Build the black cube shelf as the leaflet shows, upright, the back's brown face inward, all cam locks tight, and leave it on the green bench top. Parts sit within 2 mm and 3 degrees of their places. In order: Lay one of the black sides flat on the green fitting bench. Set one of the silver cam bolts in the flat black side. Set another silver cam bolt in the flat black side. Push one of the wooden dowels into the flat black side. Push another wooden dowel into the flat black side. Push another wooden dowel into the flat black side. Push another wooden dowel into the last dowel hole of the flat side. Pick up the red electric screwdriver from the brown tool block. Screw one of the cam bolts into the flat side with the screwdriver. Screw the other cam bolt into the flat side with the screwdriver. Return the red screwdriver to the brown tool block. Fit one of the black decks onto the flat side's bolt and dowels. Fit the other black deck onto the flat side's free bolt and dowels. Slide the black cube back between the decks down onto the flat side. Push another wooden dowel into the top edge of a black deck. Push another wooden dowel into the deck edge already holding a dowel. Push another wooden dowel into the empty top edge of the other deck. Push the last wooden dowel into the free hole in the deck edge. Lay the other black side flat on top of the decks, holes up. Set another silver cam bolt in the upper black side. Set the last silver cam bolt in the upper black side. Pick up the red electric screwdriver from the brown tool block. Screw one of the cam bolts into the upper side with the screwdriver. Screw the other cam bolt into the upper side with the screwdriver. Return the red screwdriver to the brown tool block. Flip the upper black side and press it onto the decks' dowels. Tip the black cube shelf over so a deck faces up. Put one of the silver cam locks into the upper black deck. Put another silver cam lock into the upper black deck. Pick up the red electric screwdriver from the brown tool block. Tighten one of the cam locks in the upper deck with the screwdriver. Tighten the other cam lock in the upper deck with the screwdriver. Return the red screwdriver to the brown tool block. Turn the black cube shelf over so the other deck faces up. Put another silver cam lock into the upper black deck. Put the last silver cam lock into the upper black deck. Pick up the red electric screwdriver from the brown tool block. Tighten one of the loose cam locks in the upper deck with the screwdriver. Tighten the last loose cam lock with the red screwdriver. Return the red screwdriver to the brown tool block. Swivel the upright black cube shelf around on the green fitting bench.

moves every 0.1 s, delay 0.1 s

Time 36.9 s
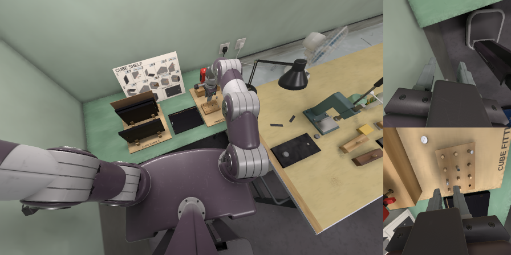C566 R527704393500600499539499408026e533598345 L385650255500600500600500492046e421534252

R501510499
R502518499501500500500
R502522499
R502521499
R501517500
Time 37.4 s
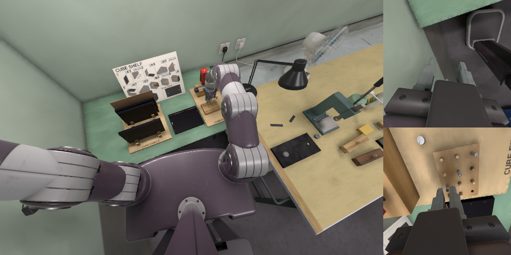C566 R527714393500600500539500408014e533606345 L385650255500600500600500492046e421534252

R501513500
R500511499
hold
R500501499
R501499499
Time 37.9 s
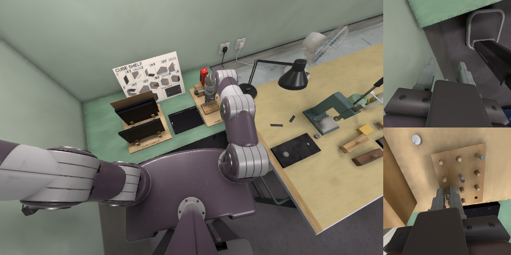C566 R527718393500600500539500408014e533610346 L385650255500600500600500492046e421533252

hold
hold
R501499499500500500486
hold
hold
hold
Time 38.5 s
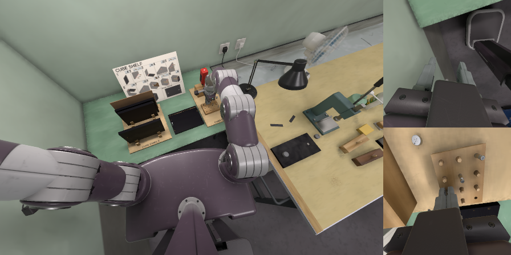C566 R527718393500600500539500408005e533610346 L385650255500600500600500492046e421534252

hold
R500493499
R500485499
R500474499
R499467497
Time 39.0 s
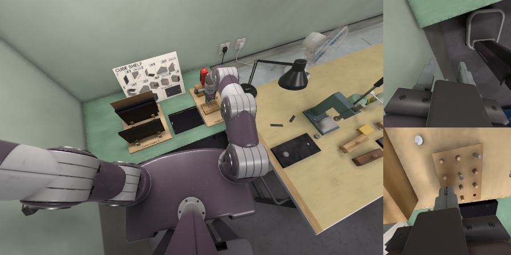C566 R527713393500600501539501408005e533604345 L385650255500600500600500492046e421534252

R493469486
R485477473
R477488463
R472497457
R475511460
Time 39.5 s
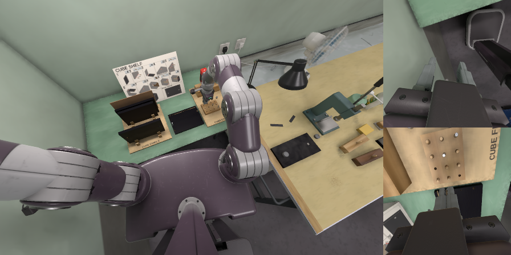C566 R518703379501600501539501408005e526588340 L385650255500600500600500492046e421534252

R481521469
R490523482
R496517493
R500509498
hold
